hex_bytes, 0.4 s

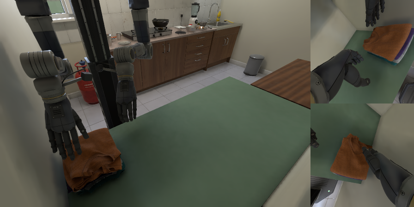R -294 377 353, -17 90 41, 28 44 -85, 29, tips 55 104 74, 26 143 97, 5 153 102, -17 145 97, -40 121 88. L -135 397 452, 0 100 0, -7 0 100, 64, tips 15 -7 124, 21 -86 125, 4 -86 125, -13 -86 122, -27 -89 109. Base. Camera 1354, -1 61 79, 100 2 0

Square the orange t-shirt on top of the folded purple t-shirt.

89285480D8029FEA42B0E8008008008008008008008008008008008008087EE81680080080080080080055B800800800800800800800800800800800800800800800800800800
